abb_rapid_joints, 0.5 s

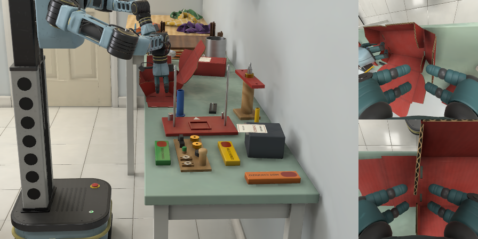R joints 70 37 -89 104 69 -82 -21, 449 -109 19, 6 0 -100, 1 100 0, 33, tips 19 -25 109, 19 25 109, -19 25 109, -19 -25 109. L joints 61 68 -68 130 76 -61 -35, 433 138 133, 30 -43 -85, 16 90 -40, 24, tips 19 20 109, 19 -20 109, -19 -20 109, -19 20 109. Torso joints 655. Base. Camera 327 -2090 644, 9 93 -35, 100 -9 2
T_ROB_R: MoveAbsJ [70.1,37.0,-88.7,103.6,68.5,-81.8,-21.4], vmax, fine, tool0;
T_ROB_R: g_MoveTo 33.2;
T_ROB_R: Set_thumb [18.6,-24.9,109.2];
T_ROB_R: Set_index [18.6,24.5,109.2];
T_ROB_R: Set_middle [-18.6,24.5,109.4];
T_ROB_R: Set_ring [-18.6,-24.7,109.3];
T_ROB_L: MoveAbsJ [61.3,68.0,-67.9,130.0,76.2,-61.5,-35.1], vmax, fine, tool0;
T_ROB_L: g_MoveTo 23.7;
T_ROB_L: Set_thumb [18.6,19.7,109.3];
T_ROB_L: Set_index [18.6,-20.1,108.8];
T_ROB_L: Set_middle [-18.6,-19.8,108.7];
T_ROB_L: Set_ring [-18.6,19.6,108.7];
Set_torso [654.7];
Set_base [0.0,0.0,0.0];

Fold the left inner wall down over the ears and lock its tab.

T_ROB_R: MoveAbsJ [69.9,37.4,-88.7,104.2,68.4,-81.8,-21.2], vmax, fine, tool0;
T_ROB_R: g_MoveTo 29.8;
T_ROB_R: Set_thumb [18.6,-21.9,109.2];
T_ROB_R: Set_index [18.6,21.5,109.2];
T_ROB_R: Set_middle [-18.6,21.5,109.4];
T_ROB_R: Set_ring [-18.6,-21.7,109.3];
T_ROB_L: MoveAbsJ [61.3,68.4,-67.8,130.5,76.3,-61.4,-35.0], vmax, fine, tool0;
T_ROB_L: g_MoveTo 23.9;
T_ROB_L: Set_thumb [18.6,19.9,109.4];
T_ROB_L: Set_index [18.6,-20.1,109.3];
T_ROB_L: Set_middle [-18.6,-19.9,109.2];
T_ROB_L: Set_ring [-18.6,19.9,108.8];
